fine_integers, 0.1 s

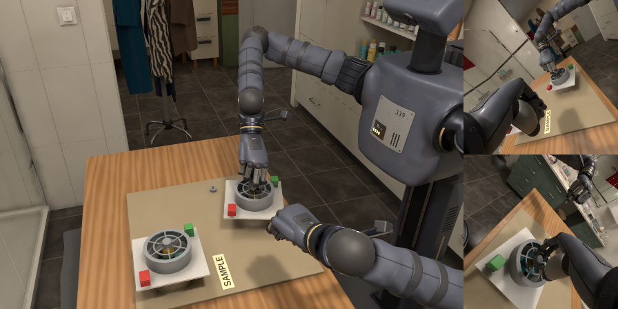R 465 -94 124, 18 -2 -98, 17 99 1, 12, tips 14 36 124, 24 65 125, 5 60 123, -10 43 56, -22 41 51. L 508 171 178, 4 -46 -89, -7 89 -46, 0, tips 21 -44 80, 18 -47 124, 6 -44 74, -10 -40 66, -22 -39 60. Base. Camera 837 703 757, -31 -80 -52, -93 37 -2
46526,-9427,12450,2502,29511,-63,1154,1358,3610,12413,2358,6539,12520,470,5988,12343,-1002,4293,5587,-2177,4144,5110,50791,17141,17838,-1264,30305,-7354,0,2085,-4402,8042,1767,-4720,12437,596,-4375,7426,-995,-4009,6625,-2232,-3852,5959,0,0,0

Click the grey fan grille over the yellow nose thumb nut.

46469,-9407,12589,2501,29505,-62,0,1360,6110,11313,2152,5046,12006,508,4940,11874,-1035,4238,5595,-2124,4103,5193,50745,17159,17826,-1262,30301,-7357,0,2099,-4458,8017,1749,-4811,12495,591,-4343,7482,-1021,-4044,6569,-2231,-3853,5951,1,0,3
